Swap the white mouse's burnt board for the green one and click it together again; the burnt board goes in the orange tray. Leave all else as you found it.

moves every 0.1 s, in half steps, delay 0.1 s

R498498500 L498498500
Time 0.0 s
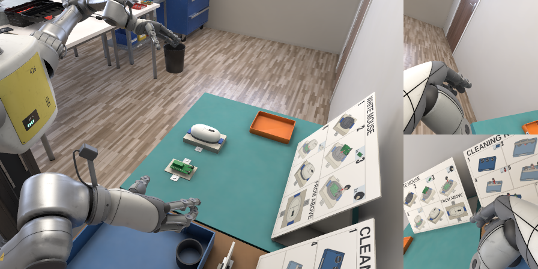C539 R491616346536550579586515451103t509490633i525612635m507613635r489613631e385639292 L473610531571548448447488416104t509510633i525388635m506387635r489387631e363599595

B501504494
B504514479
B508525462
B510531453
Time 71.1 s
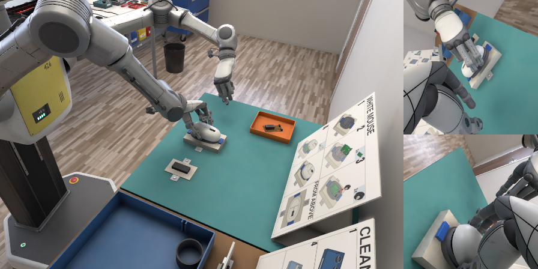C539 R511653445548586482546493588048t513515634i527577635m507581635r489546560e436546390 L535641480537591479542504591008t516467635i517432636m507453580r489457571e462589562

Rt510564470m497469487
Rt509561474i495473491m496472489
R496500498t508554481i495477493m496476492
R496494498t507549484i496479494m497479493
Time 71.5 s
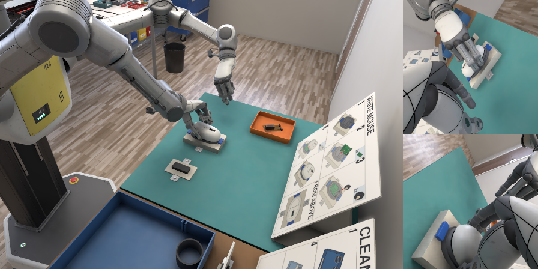C539 R511653445548586482547493588048t513515634i527578635m508581635r489546560e436546390 L535642480537591479542504591008t516467635i517432636m507453580r489457571e462589562

R496490498t506544487i497481495m500480494
R496486500t506542489i497483496
Rt505537491i497486496m501481494
R496494500t505530494i497490498m500484496
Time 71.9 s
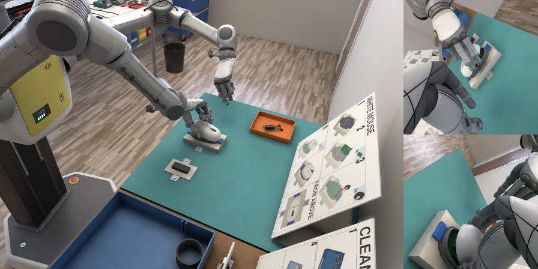C539 R511652445547586482546494588048t513515634i526576635m506582635r489546560e436545389 L535642480537591479542504591008t516467635i517432636m507453580r489457571e462589562

Rt505533493i498489497m500483495
Rt505535492i498488497m500482495
R496498502498498498500t506543488i498484496m500478493
R494504503491498491500t509559476i497475492m499470488e496492548
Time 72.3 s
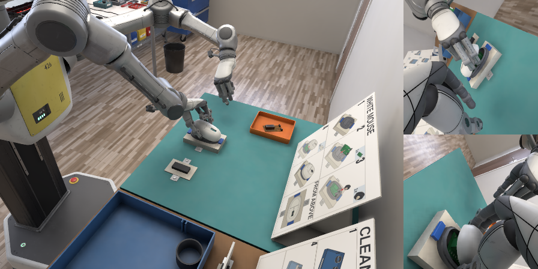C539 R511651445547586482546494589048t513515634i525576635m506582635r489546560e436545389 L535642480537591479542504591008t516467635i517432636m507453580r489457571e462589562

R489508505482496482500t510563471i497473490m499467486
R489508505479494475500t510563471e497496564
R490514503478496477500t510562471i497477492m501465485e506512531
R492520497486498486500t509562470e513520512
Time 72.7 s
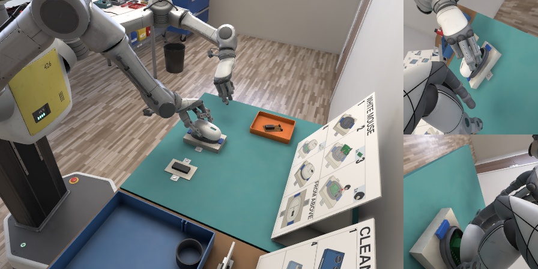C539 R511652445560576473543498590044t513517634i524572633m503582635r489546560e433542401 L535642480537591479542504591008t516467635i517432636m507453580r489457571e462589562

R493522495492498497500t509561471i499480493m505464483e516522498
R495520491t508560471i501481494m510463482
Rt509561471i501479493m510469488
Rt508560471
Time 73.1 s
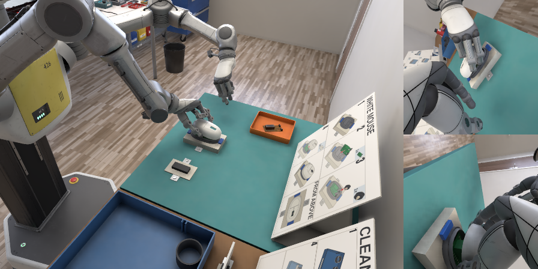C539 R511653446564571471542499591042t513519634i523571632m503584635r489546560e435544402 L535642480537591479542504591008t516467635i517432636m507453580r489457571e462589562

Rt508559472
R493520493t507556475i499481494m502468488
R495512495t506550481i499485497m502472491
R494502499t505544485i499488498m502475492e503504494
R494496499t504541487i499490498m502476493e501502488
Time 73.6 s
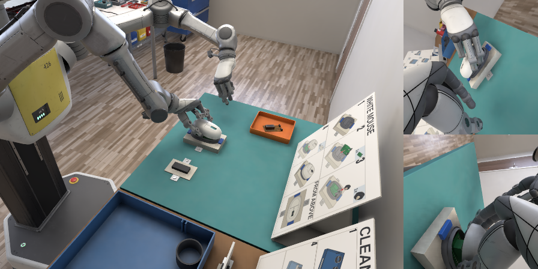C539 R511652446564571471543499590042t513519634i524571633m504585635r489546560e434543402 L535642480537591479542504591008t516467635i517432636m507453580r489457571e462589562

R494488497t504538489i499490498m502478494e502500486
R495480495t504537490i499491498e498494484
R495472493t504535491m501479494e494492479
R495470493t503527494i499497500m501481495e495492475
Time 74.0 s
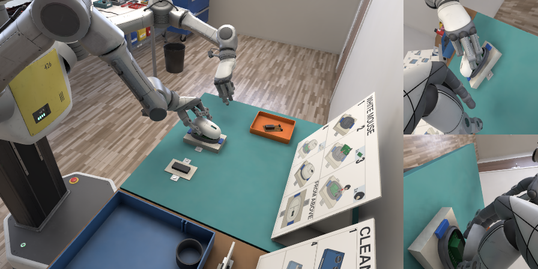C539 R511650445563572470542501591042t513519634i525570633m506586636r489546560e433542399 L535642479537591479542504591008t516467635i517432636m507453580r489457571e462589562

R495470493t502522495i500502501m500481495e495492471
R495474493t502522496i500503501m500480495e497496475
R496480496t502523495i500499500e498498482
R498488498t503526494i499496499m500479494
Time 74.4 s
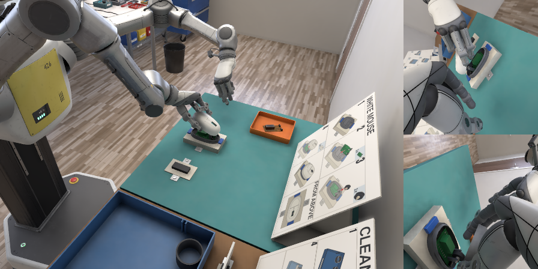C539 R510644444562572470542501591042t514520634i525570634m506587636r489546560e431539393 L535642480537591479542504591008t516467635i517432636m507453580r489457571e462589562

R498494498t503528493i499495498m500478494
R498498498500500498500t503529493m500477494
Rt503529492
Rt504529492i500499500
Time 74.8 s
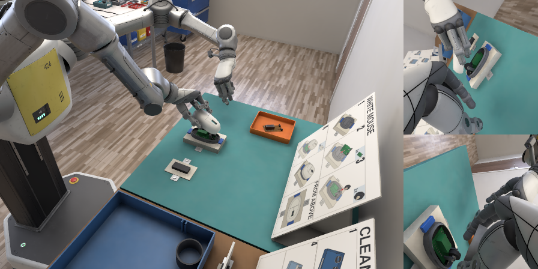C539 R510643444563572470542501591041t514520634i525568633m505587636r489546560e431539392 L535642480537591479542504591008t516467635i517432636m507453580r489457571e462589562

Rt504529492
Rt504529493
R498502498498498500500t503528493i499497499
R501508494496494502500t504528493
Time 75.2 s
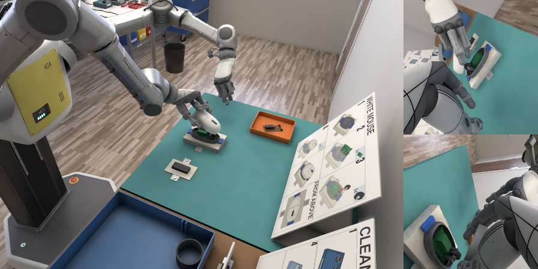C539 R510643444563572470542501591041t514521634i525569633m505588636r489546560e431539392 L535642480537591479542504591008t516467635i517432636m507453580r489457571e462589562

R505514493496494504500t504528493m500476493
R505518493496494504500t504528493i500498500
R501518494t504528493
R498514498498498500500t504528493m501476493
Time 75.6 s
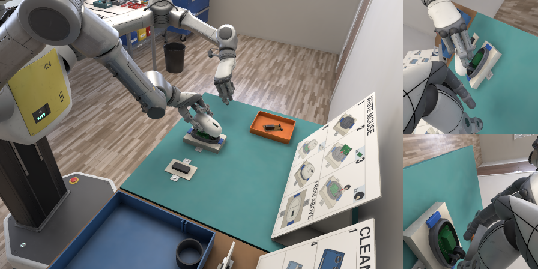C539 R511646443563572470538505592041t514521634i525568633m505587636r489546560e433541391 L535642480537591479542504591008t516467635i517432636m507453580r489457571e462589562

R498506500t504528493
Rt504528493
R498500498t504528493
hold
